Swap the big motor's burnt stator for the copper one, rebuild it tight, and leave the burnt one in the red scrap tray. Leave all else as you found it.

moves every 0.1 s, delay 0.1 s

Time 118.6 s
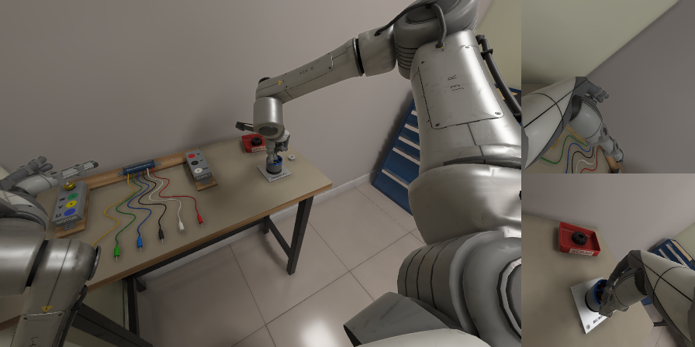C542 R511613402500600500540500591005t517535621i519566623m507548569r489546561e570515353 L397569338515509598598485486104t509510633i525388635m507387635r489387631e396633240 E473541

hold
Rt500499500i500501500
Rt500499500i500501500
Rt499497500i499504500
Rt499495500i499506500m500499503r500499503
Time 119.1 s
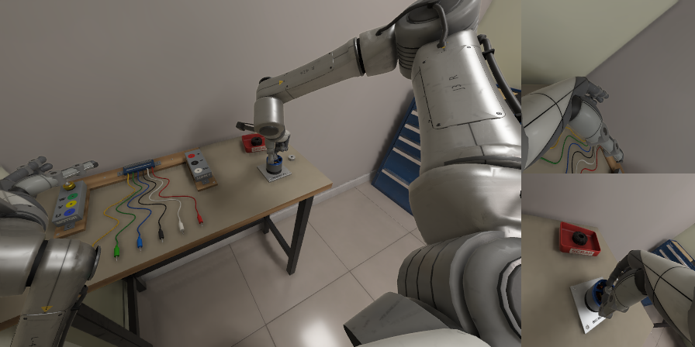C542 R511613401500600500540500592008t517533622i519567623m507548570r489545562e570515353 L397569338515509598598485486104t509510633i525388635m507387635r489387631e396633240 E473541

R500498499i499505501m500499506r500499505
R500492499m500500507r500499506
R501486500t499498501i499502501m500500506r500499505
R504482503500501500500t499496501i499504500m500500504r500499504
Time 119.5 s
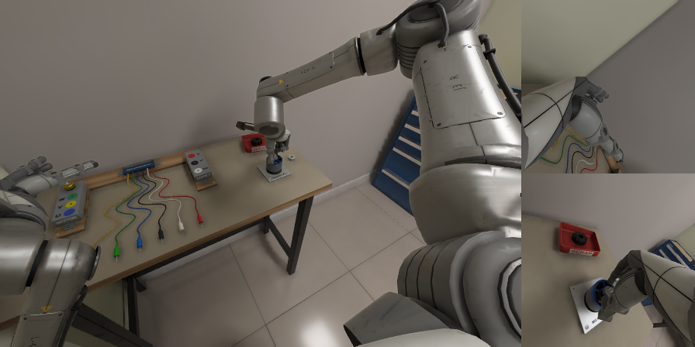C542 R511612401500600500540500592015t516528622i518573624m507547576r489544567e571515353 L397569337515509598598485486104t509510633i525388635m507387635r489387631e396633239 E473541

R509483507500502500500t499496500
R515493514500504500500
R521504520500505500500i500501500m500500501
R525514523500506500500
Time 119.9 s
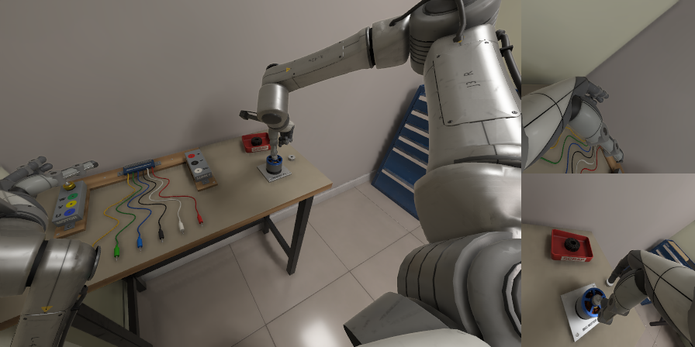C542 R515606406500600500543500590021t515524622i517577624m507547579r489543571e574513351 L397569338515508598598485486104t509510633i525388635m507387635r489387631e396633240 E473541

R527519524501506500500e501513505
R523516520501505500500
R516511514501504500500
R510507509501503500500
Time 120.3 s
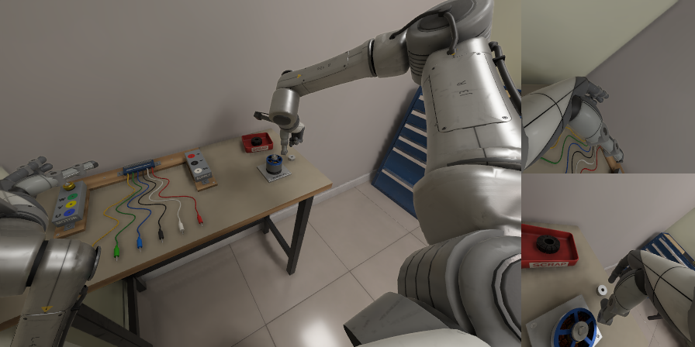C542 R526614416500600500550500587022t515524622i517577624m507547580r489543571e576518352 L397569337515509598598485486104t509510633i525388635m507387635r489387631e396633239 E473541

R506504505
R504502503500501499500
R503501501
R501500500
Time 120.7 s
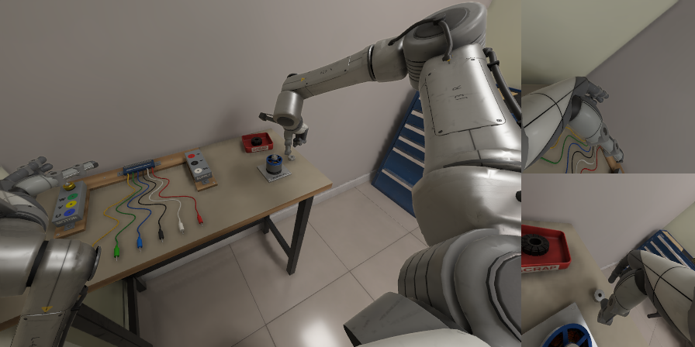C542 R529616419500600500553500585022t515524622i517577624m507547580r489543571e576520353 L397569337515509598598485486104t509510633i525388635m507387635r489387631e396633239 E473541

hold
hold
R500505499
R500512499
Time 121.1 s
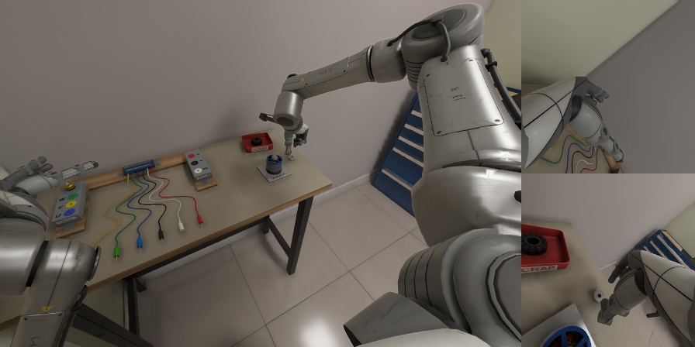C542 R529617420500600500553500585022t515524622i517577624m507547580r489543571e576520353 L397569337515509598598485486104t509510633i525388635m507387635r489387631e396633239 E473541

R501517499
R500519499
R500516499
R500510499t500502500i500498500
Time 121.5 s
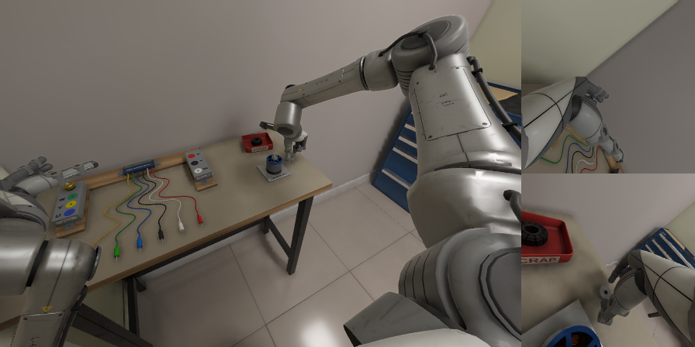C542 R530624420500600500553500585022t515524622i517577624m507547580r489543571e575524355 L397569337515509598598485486104t509510633i525388635m507387635r489387631e396633239 E473541

R500506498t501505500i501495500
R500503498
Rt501505500i501495500
Rt501504500i500495500
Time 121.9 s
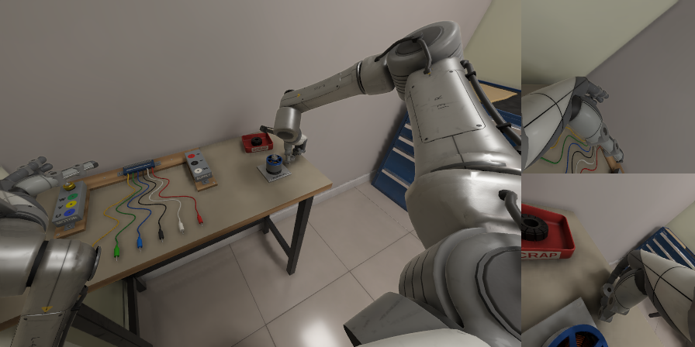C542 R530628420500600500553500585016t516528622i518573623m507547580r489543571e574526356 L397569337515509598598485486104t509510633i525388635m507387635r489387631e396633239 E473541

R499500499t500501500i500498500
Rt500503499i500496499m500500499
Rt500508498i501492497m500500497r500500497
Rt501511497i502489496m500500496
Rt501510497r500500497
